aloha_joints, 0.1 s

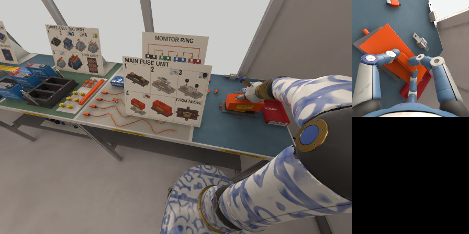R joints -3 0 -19 119 35 20 15, 560 -96 113, 70 0 -71, 35 -87 35, 34, tips 0 -34 146, 4 2 135, -25 26 146. Torso joints 375. Base. Camera 13 167 542, 60 13 -79, 21 -98 0
[-0.050, 0.007, -0.338, 2.084, 0.606, 0.353, 0.268, 0.24, 0.000, -0.034, 0.146, 0.004, 0.002, 0.135, -0.025, 0.026, 0.146, 0.375, 0.000, 0.000, 0.000]

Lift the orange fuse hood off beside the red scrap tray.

[-0.052, -0.006, -0.336, 2.063, 0.543, 0.377, 0.329, 0.14, 0.000, -0.011, 0.138, 0.006, 0.005, 0.137, -0.006, -0.007, 0.132, 0.375, 0.000, 0.000, 0.000]
